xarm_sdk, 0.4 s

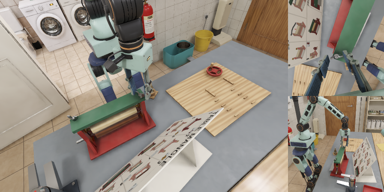R 519 -60 1032, 0 0 -100, -86 -52 0, 47. Base. Camera 848 -196 1407, -60 27 -75, 52 85 -11
arm.set_servo_cartesian([519.2, -59.9, 1032.1, 179.9, -0.2, -59.0])
arm.set_gripper_position(287)
base.move(0.0, 0.0, 0.0)

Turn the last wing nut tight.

arm.set_servo_cartesian([507.4, -41.8, 1032.1, 180.0, -0.2, -58.9])
arm.set_gripper_position(269)
base.move(-0.1, 0.1, 0.0)
